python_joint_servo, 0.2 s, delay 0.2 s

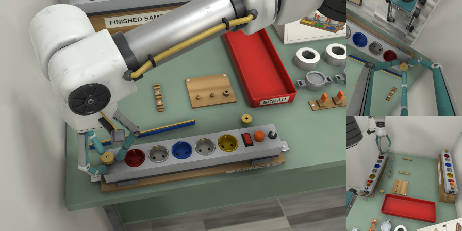R joints 115 1 -97 103 105 -80 15, 475 185 71, 0 0 -100, 9 100 0, 31, tips 0 -22 200, 19 11 200, -19 11 199. Torso joints 243. Camera 125 138 645, 58 -14 -80, -27 -96 -2
arm.servo_j([2.011, 0.016, -1.702, 1.796, 1.834, -1.389, 0.257])
arm.gripper.move(0.031)
arm.move_thumb(0.000, -0.022, 0.200)
arm.move_index(0.019, 0.011, 0.200)
arm.move_middle(-0.019, 0.011, 0.199)
torso.move(0.243)

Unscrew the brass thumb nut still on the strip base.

arm.servo_j([2.097, -0.003, -1.776, 1.789, 1.912, -1.303, 1.225])
arm.gripper.move(0.030)
arm.move_thumb(0.000, -0.022, 0.199)
arm.move_index(0.018, 0.011, 0.200)
